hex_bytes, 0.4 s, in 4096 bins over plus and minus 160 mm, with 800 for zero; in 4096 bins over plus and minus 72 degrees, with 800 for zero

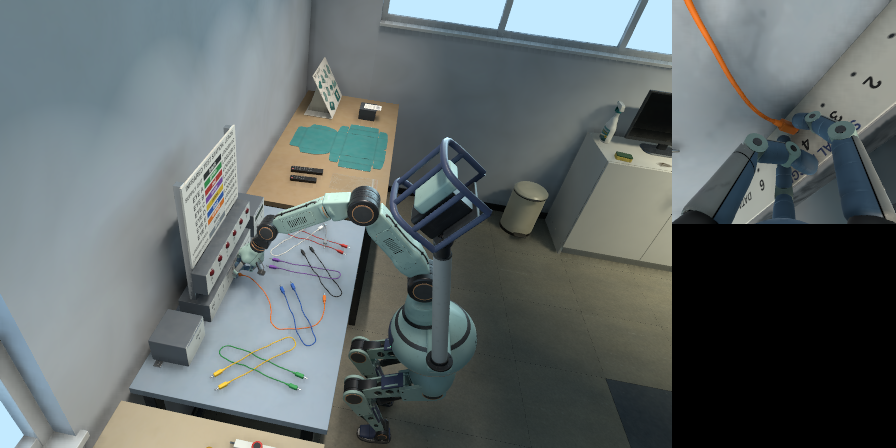R -246 1194 1202, -44 90 0, -90 -44 -1, 28, tips 0 27 108, 17 10 147, -17 10 147. Base. Camera 1236, 6 61 79, 100 -10 0

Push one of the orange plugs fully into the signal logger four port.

8507547468077908DECDC800800800800800800800800800800800800
